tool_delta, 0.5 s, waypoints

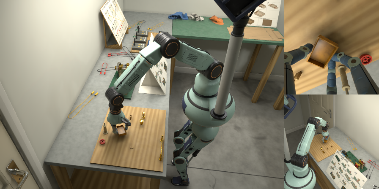R -115 946 803, -1 100 -1, -94 -1 -34, 27, tips 0 -52 147, 6 3 146, -5 3 146. Base. Camera 1853, 2 65 76, 100 -3 0

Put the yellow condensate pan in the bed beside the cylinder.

R364517460500500518485t500512499i487493492m513492491 B500500500
